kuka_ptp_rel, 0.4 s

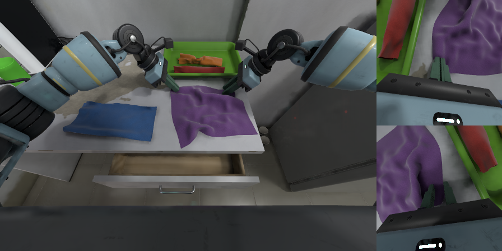R joints 125 42 -93 86 -72 59 -37, 625 -147 139, 12 53 -84, 97 -24 -1, 23. L joints 112 24 -70 72 -83 73 -47, 637 49 139, 0 -57 -82, -100 0 0, 2. Torso joints 240. Base. Head 0 57. Camera 233 0 498, 54 0 -84, 0 -100 0

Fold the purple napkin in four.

R: PTP_REL {A1 -0.38, A2 -0.16, A3 0.11, A4 -0.50, A5 0.30, A6 0.06, A7 -0.37}
R: GRIP(20.0)
L: PTP_REL {A1 0.01, A2 -0.05, A3 0.00, A4 -0.09, A5 0.01, A6 0.02, A7 -0.04}
L: GRIP(4.0)
